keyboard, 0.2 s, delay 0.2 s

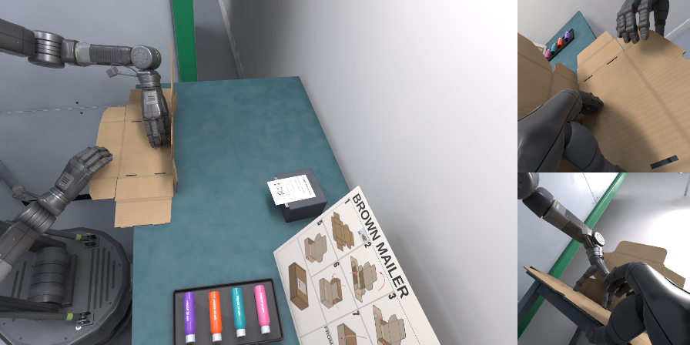R -390 792 621, 44 47 77, 30 -88 37, 60, tips 15 9 124, 21 84 125, 4 85 125, -13 85 121, -28 87 109. L -263 796 763, 2 100 -2, -24 3 97, 96, tips 16 11 123, 21 -106 124, 4 -107 125, -13 -107 121, -28 -103 103. Base. Camera 1671, 7 79 61, 100 -9 0

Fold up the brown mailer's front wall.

R> r3 x1 L> middle 0 1 0
